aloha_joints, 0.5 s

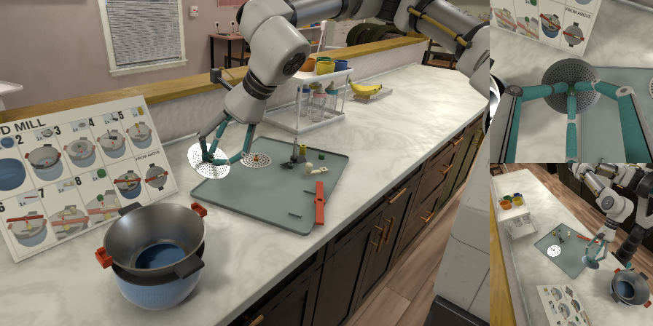R joints 113 25 -103 112 -104 70 11, 532 47 169, 51 14 -85, -11 -97 -23, 13, tips 0 -12 199, 11 6 199, -11 7 199. Torso joints 403. Base. Camera 24 437 504, 63 -61 -48, -69 -72 2
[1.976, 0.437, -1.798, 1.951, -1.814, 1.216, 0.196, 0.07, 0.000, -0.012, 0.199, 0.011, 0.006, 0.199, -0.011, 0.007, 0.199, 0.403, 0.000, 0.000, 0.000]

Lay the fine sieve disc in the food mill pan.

[1.897, 0.067, -1.697, 1.437, -1.353, 1.450, -0.052, 0.00, 0.000, -0.004, 0.196, 0.000, 0.000, 0.195, 0.001, -0.001, 0.194, 0.403, 0.000, 0.000, 0.000]
